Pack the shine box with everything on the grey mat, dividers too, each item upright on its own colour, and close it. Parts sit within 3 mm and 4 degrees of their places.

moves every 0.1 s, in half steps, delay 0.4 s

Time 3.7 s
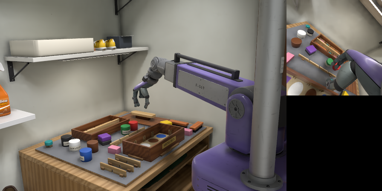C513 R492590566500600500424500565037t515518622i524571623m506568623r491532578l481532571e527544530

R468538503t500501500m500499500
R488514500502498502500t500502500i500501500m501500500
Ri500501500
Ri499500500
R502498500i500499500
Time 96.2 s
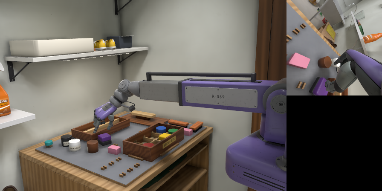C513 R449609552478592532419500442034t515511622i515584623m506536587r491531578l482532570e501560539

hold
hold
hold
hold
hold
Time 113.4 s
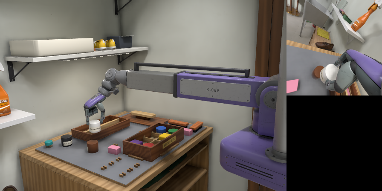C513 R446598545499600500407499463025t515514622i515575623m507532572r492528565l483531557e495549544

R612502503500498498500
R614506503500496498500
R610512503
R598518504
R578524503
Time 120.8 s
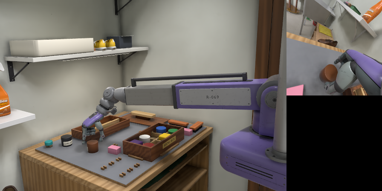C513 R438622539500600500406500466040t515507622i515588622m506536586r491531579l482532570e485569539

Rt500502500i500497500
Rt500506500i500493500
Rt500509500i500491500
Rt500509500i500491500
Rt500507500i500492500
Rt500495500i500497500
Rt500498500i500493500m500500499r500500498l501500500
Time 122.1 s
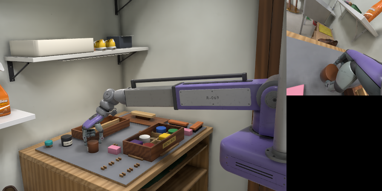C513 R438622539500600500406500466028t515513622i516575623m506535584r492531577l482532568e485569539

R553436514m500499496r500499496l501499496
R581436525500498500500t501512498m500499496r500499496
R599446530m500499496r500499496l500500498
R605460532500496500500m500499496r500499496l500501498
R611468533
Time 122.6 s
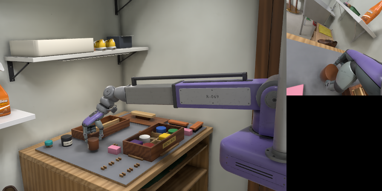C513 R441616539500600500406500466026t515513622i515575623m507533578r492529572l484530562e489562540

R613472533500496500500t500512498m500500497r500500496l500501499
R614474535
R616480535500496498500
R616484535m500501498r500501497l500500499
R616488535500496498500
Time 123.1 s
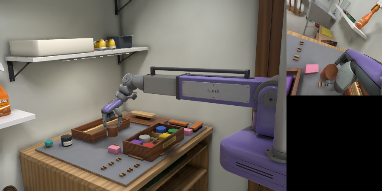C513 R466605547499600500407499464025t515513622i515575623m507531573r492528567l483530558e513554545

R618492535
R605502532
R583512525498498498500
R555514518
R526508509
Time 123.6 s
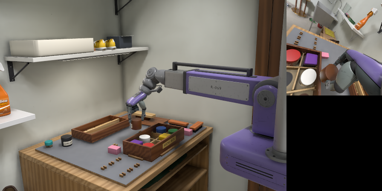C513 R495601556499600500408500461025t515513622i515575623m507532570r492529564l483531556e539551551

hold
hold
hold
hold
R502498500
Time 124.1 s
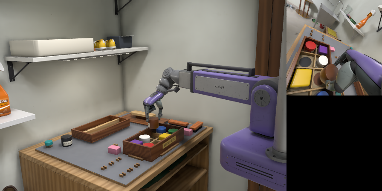C513 R510603560500600499408499460025t515513622i515575623m507533570r492529564l483531556e548553554

hold
R502500500
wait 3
R498514500
R496530498502500502500
R498538498
R500538498
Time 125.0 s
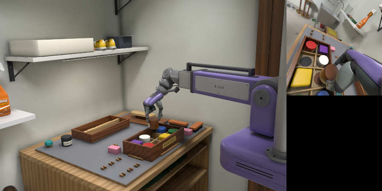C513 R510603560500600499408500460025t515513622i515575623m507533570r492529564l483531556e548553555

R502542500
R502540500
R502532500
R502522500
R502518500
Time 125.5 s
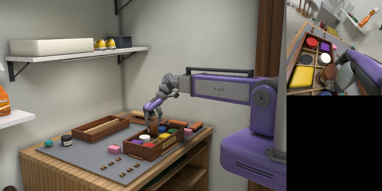C513 R509612560499600500408500460025t515513622i515575623m507533570r492529564l483531556e548561554

R502516500
hold
hold
hold
R502500500t500509499i501489499
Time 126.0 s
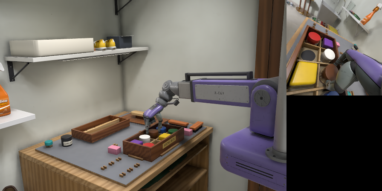C513 R509620560499600500408500460025t515513622i515575623m507533570r492529564l483531556e548567554

Rt500503500i500496500
Rt500499500i500501500r500500499
Rr500500499
Rt500499500r499500500
Rt500499500i500501500r499500500
Rt500497500i500503500r500501500
Rt500495500i500505500r501500500
Rt500496500m500500502r500500501l500500502
Rt501500500i500504500m500501508r500499505l500499505
Rt500503500m500501511r499499506l500501507
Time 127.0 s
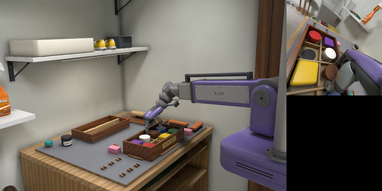C513 R509620560499600500408500460029t514511622i515578623m507533570r492529564l483531556e548567554

R504498500t500504500m500502511r499502509l500501510
R506498502m500501506r499502507
R506500502m500501505l500501505
Rm499501503r500501503
Rm499501503r500501502l500501502
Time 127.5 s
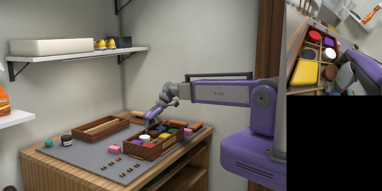C513 R509620560499600500408500460034t515510622i515583623m507533580r492529571l482531563e548567554

Rm500501502r500501502l500501502
Rt501500499m500501502l500501503
R502488500m500501502
R502470500m500501501
R490452498
R468436499502504502500
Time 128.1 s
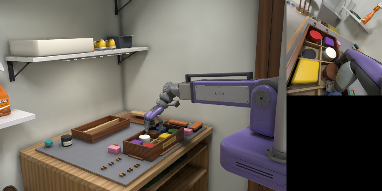C513 R510621561499600500408500460033t514511622i515584623m506535586r491531578l482532569e548567554

R438440499506508502500
R410458496508510504500
R394478494510512504500
R388488497512514505500
R386492497512514505500
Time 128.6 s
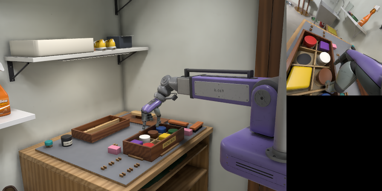C513 R503609561499600502407500463033t515511622i515584623m506536587r491532578l482532570e543558553

R388494495512514505500
R384496495514516505500
R386498495514516505500
R384500495514516505500
R384502497514516505500
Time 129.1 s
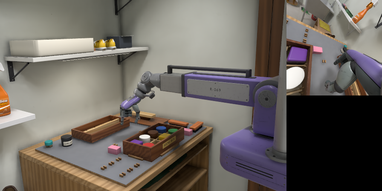C513 R475606560497599512404501473033t515511622i515584623m506536587r491532578l482532570e520555548

R386504497514516503500
R388504495516514503500
R386504495516514503500
R386504495514514503500
R384506497512514503500
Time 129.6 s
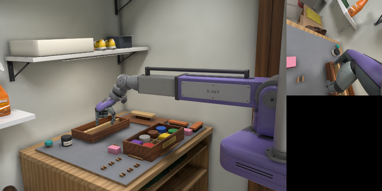C513 R445606560498597524401501487033t515511622i515584623m506536587r491532578l482532570e494556541

R384508497512514502500
R396508496512512502500
R412506498510508502500
R440504498506506502500
R472502499
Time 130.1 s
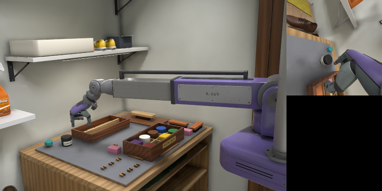C513 R415608559501594535400501500033t515511622i515584623m506536587r491532578l482532570e465558534

hold
hold
hold
hold
hold
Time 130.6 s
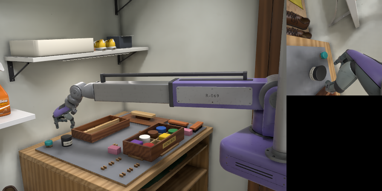C513 R401609559502592539400500505033t515511622i515584623m506536587r491532578l482532570e452560531

hold
R504496500
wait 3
R504506502t500496500i500504499
R504518502
R502524500
R502526500i500502500
R504534500
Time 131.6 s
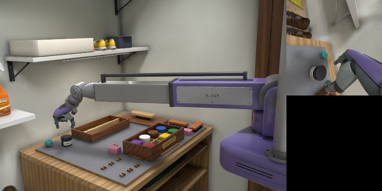C513 R401609559502592539400500504034t515511622i515584623m506536587r491532578l482532570e452560531

R504542500
R502538500
R502528500
R504514500
hold
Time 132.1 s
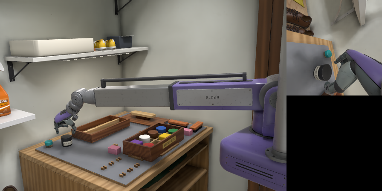C513 R402618559502592539400500504040t515508622i515588622m506536587r491532578l482532570e452568532

hold
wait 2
Ri500498500
Rt500504501i500494501
Rt500507500i500491500
Rt500510500i500491500
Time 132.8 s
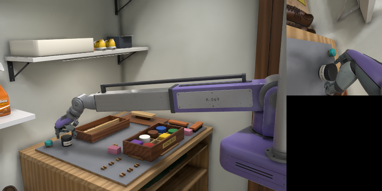C513 R402622559502592539400500504039t515508622i515588622m506536587r491532578l482532570e452572532

hold
Rt500505500i500494500
Rt500496500
Rt500500499i501490500m500499497r500499497l501499498
R502498500t501506499i502486499m500498496r500499496l501499496
Rt501509499i501489499m500498496l502499496
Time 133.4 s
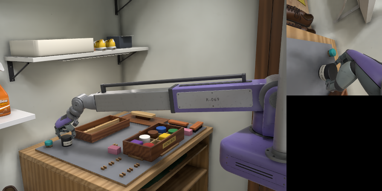C513 R402622559502592539400500504027t515515622i515579623m506536587r491532578l482532570e452572532

R502494500t501513498i501487498m500498496r500499496l502499496
R504478500m500498496r500499496l501500496
R508458498500504500500i501487499m500499496r500499496l501499496
R532438493500516500500t501511499m500499496r500499496l501499496
R560430488500528500500t500511498m500499496r500499496l501500496
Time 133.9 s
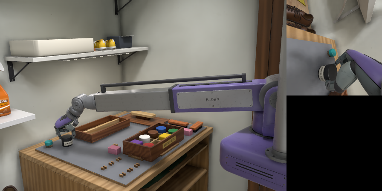C513 R401622559502592539400500504026t515514622i515575623m507534582r492531575l483531566e452572532

R583434483500536500500m500499496r500499496l500500497
R597448480500540500500m500499496r500499496l500500498
R599462480500540500500m500499496r500499496l500500498
R599472480500540500500
R595476482500540498500m500500497r500500496l500501499
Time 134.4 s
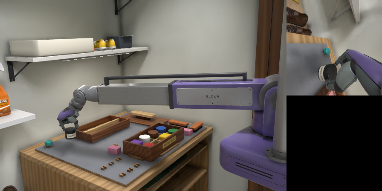C513 R412609557508592538402500521024t516514622i515575623m507532576r492529569l484531559e459560526

R593480482502542498500
R591482482502542498500
R591486482500542498500m500501499r500501498
R591488482500540498500
R589490482500540498500
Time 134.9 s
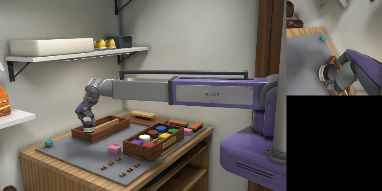C513 R436602552520592533415500553024t516514622i515575623m507531571r492528565l483531557e475554514

R589490482500542500500
R591492484500542500500
R591494484500542498500
R593494484500542498500
R595494482500540498500
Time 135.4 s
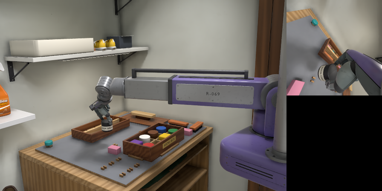C513 R459599547531592524440499580024t516514622i515575623m507532570r492529564l483531556e487552507

R597496482500540498500
R599500484500540498500
R603502484500542498500
R609504481498542498500
R611508479498540498500
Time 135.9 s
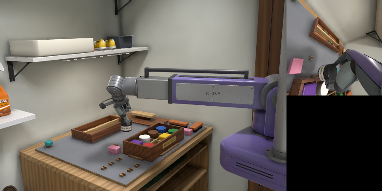C513 R483599542537592512471499596024t516514622i515575623m507532570r492529564l483531556e500551502

R595516482498532498500
R572520487500524498500
R542516492500514498500
hold
hold
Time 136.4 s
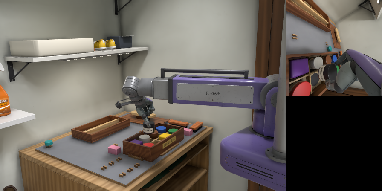C513 R509601537538592498505500600024t516514622i515575623m507532570r492529564l483531556e515553500

hold
hold
hold
hold
hold
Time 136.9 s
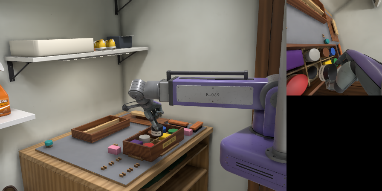C513 R514603536539592496511500599024t516514622i515575623m507532570r492529564l483531556e518555500

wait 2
R504516504
R504532504
R502540504
R502540502
R502540502
R502540500
R502534500
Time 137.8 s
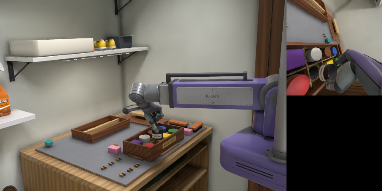C513 R514608536539592496511500599024t516514622i515575623m507532570r492529564l483531556e518559501

R502524500
R502518500
R502514500
R502508502
hold
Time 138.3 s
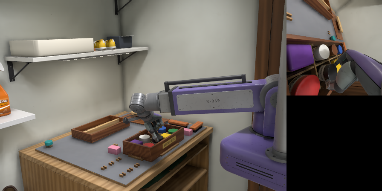C513 R514618536539592496511500599024t516514622i515575623m507532570r492529564l483531556e518567501

Rt502510498
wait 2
Rt501505499i501493499
Rt499500500i500501500r500500501
Rt500499500r500499500
Rr500500499
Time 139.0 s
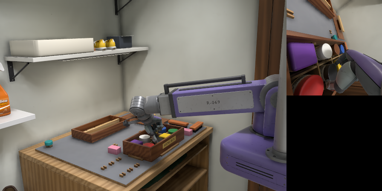C513 R514620536539592496511500599026t515514622i515577623m507532570r492529565l483531557e518569501

Rt500499500i500501500r500500499
Rt500499500
Rt500495500i500505500m500500501r500500501
Rt500493500i500508500m500501508r499501506l499501504
R502500498t500496500i500506500m500502509l499500506
R502498496t500500499i500502500m500503510l499500510
Rt500503500m500503509r500502508l500501507
Rt500504500m499502507
Rm499501503r500501504l500501502
Rm500501502r500500502l500500504
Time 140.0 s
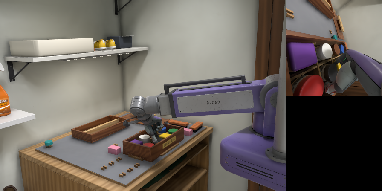C513 R514620536539592496511500599037t515507622i515585623m507533578r492529570l482531561e518569500

Rm500501502l500500504
R502496500
R502482500m500500501
R502464500
R502448502
R504444502
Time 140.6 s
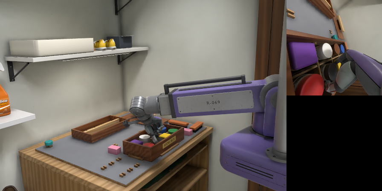C513 R514620536539592496511500599034t515511622i515584623m506536586r492531578l482532570e518569500

R504460500
hold
hold
hold
Rt504502501i500504499m500500501
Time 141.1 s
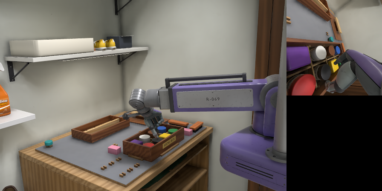C513 R514610536539592496511500599034t515511622i515584623m506536587r492531578l482532570e518560500

R502498502t529518499i501517496m499510517r499501503l500501502
Rt550541488i505539485m497547536r496524531l497506514
Rt550562470i507545477m496586527r490570538l488536532
Rt522571457i508537476m495598496r492601513l480572521
Rt492559459i507520483m502566482r495583491l482579497
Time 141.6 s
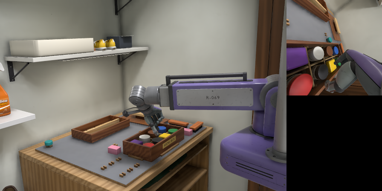C513 R514609535539592496511500599034t523515623i515589622m507538591r492531579l482532570e518560500

Rt484533477m503534478r499545479l486554481
Rt491510493i501499501m503510491r501511492
Rt497494506i495478518m501486510r500497503l498504495
Rt493479513i491448528m500438522r502464519l501484512
Rt481466512i493425521m501407504r505418507l510446518
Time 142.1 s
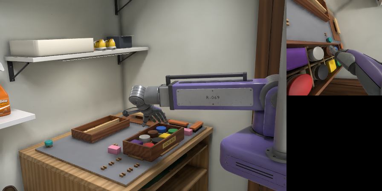C513 R514609536539592496511500599026t562600576i525638595m503643604r483633601l461613589e518560500

Rt470456501i497433507m502413478r508408479l517426500
Rt471463494r507434466l518433476
Rt480475493i501483496r504473472l518466474
Rl509490483
Rt496497497i501496499m501496492r500497492l502497493
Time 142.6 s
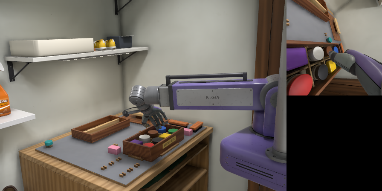C513 R514609536539592496511500599000t542571588i517567623m504558613r487560612l462568602e518560500

R498498508t498498498l501498495
R493498522504496502500
R486496543508488506500
R481496563512482509500t499500500i500501500l500500499
R475496575517478513500
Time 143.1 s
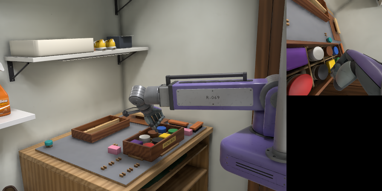C513 R514609536539592496511500599000t522546580i518549619m506538589r491532580l481533573e518560501

R475498581519474515500
R477498579521472517500
R481496575521472519500
R485496571521472521500
R487498569521472521500
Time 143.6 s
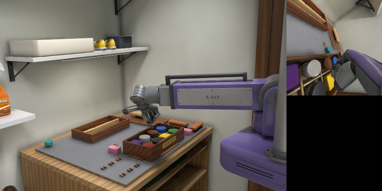C513 R508609552531594512496489599000t522545580i518550619m506537588r491532579l481532571e520561508

R491498566521472523500
R493498566519474523500
R497498566517474525500
R499498568517474525500
R501498564517478523500
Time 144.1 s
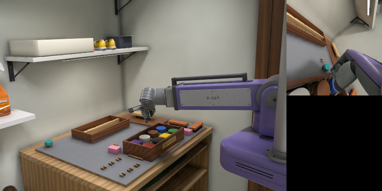C513 R502608571510594533476470592000t521545580i518550619m506537588r491532579l481532571e529566516

R500498558513482521500
R502498542509486516500
R503498522
hold
R502498500
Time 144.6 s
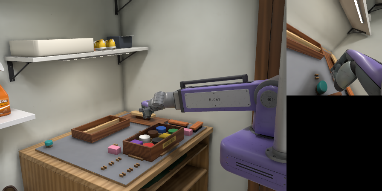C513 R500608588485588544466453581000t521545580i518550619m506537588r491532579l481532571e540572528

hold
B499500500
B492498500
B479495500
B465492500
B454489500
